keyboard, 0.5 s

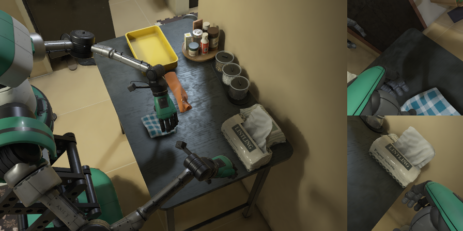R 124 1005 519, 1 100 -1, 80 0 60, 50, tips 15 15 124, 21 79 125, 4 79 125, -13 80 122, -27 82 109. L -68 1063 782, 0 100 4, -32 -3 95, 35, tips 15 -22 124, 21 -71 125, 4 -71 125, -13 -72 122, -28 -74 109. Base. Camera 1127, -2 79 61, 100 2 0

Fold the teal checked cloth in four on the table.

L> f40 s5 k1 e1
